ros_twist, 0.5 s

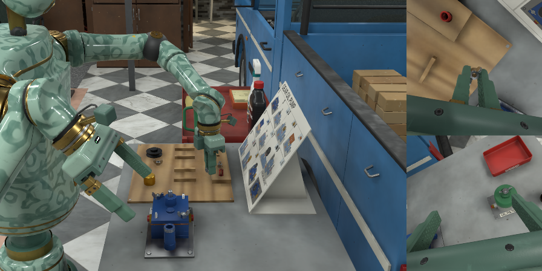R 352 -431 345, 68 -2 -73, -15 -98 -12, 110. L 509 152 80, 4 1 -100, 38 -93 1, 13. Base. Camera 438 -1152 763, 3 91 -40, 100 -3 1

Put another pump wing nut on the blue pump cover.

right_twist: {linear: {x: 0.000, y: 0.000, z: 0.000}, angular: {x: 0.00, y: 0.00, z: 0.00}}
right_gripper: {position: 0.110}
left_twist: {linear: {x: -0.113, y: -0.181, z: 0.093}, angular: {x: -0.08, y: -0.04, z: 0.92}}
left_gripper: {position: 0.000}
cmd_vel: {linear: {x: 0.000, y: 0.000}, angular: {z: 0.000}}
